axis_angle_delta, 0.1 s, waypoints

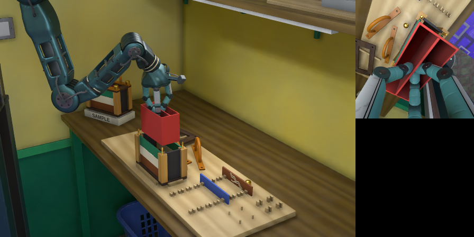R 428 -19 242, 4 4 -100, -89 -45 -6, 1, tips 0 -12 152, 7 4 151, -6 4 152. Base. Camera 332 -1420 813, 10 91 -39, 99 -12 -1

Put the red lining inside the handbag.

position: -0.1 0.0 -1.0; rotation: -0.36 -0.67 -0.65 0.5; gripper: 0.0; thumb: 0.0 1.1 -0.6; index: -1.1 -0.7 -0.7; middle: 1.2 -0.7 -0.7
base: 0.0 0.0 0.0
